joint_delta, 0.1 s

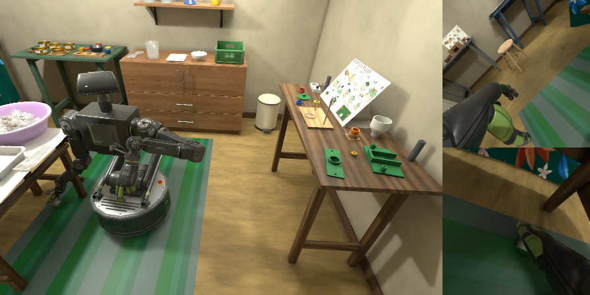R joints -3 5 83 46 14 -27 9, 91 -541 59, 22 22 -95, -12 -96 -25, 29, tips 56 104 74, 27 143 97, 4 151 104, -18 145 97, -40 123 85. L joints 68 71 -45 134 72 -91 52, 395 263 672, 0 1 -100, -100 8 0, 79, tips 15 1 124, 24 -94 125, 7 -94 125, -10 -40 66, -22 -39 59. Torso joints 21. Base. Camera 1061 757 1476, -80 -10 -60, -15 99 3

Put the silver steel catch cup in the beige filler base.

R503465502551485471514501t500500500i500500500m500502498r500501500l500500500 L500500500500500500500501t500500500i500500500m499500500r500500499l500500500
